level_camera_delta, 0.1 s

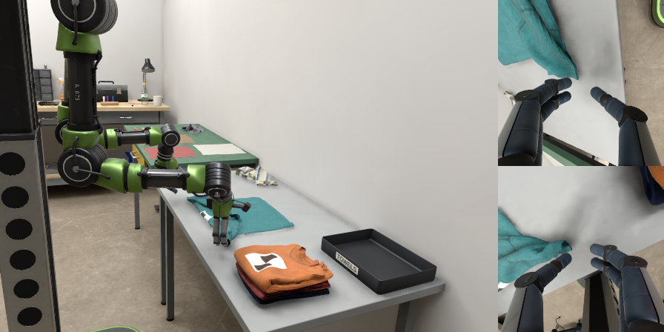R -55 522 1057, 3 99 11, -10 11 -99, 27, tips 0 -23 145, 12 22 146, -12 22 146. L -263 520 1487, 43 88 19, -90 43 1, 28, tips 0 23 146, 12 -22 147, -12 -22 147. Base. Camera 1372, 1 27 96, 100 -5 0

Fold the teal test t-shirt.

R500456505501500499501t500500500i500500500m500500500 L501459499501494489501t500499500i500500500m500500500 B500500500
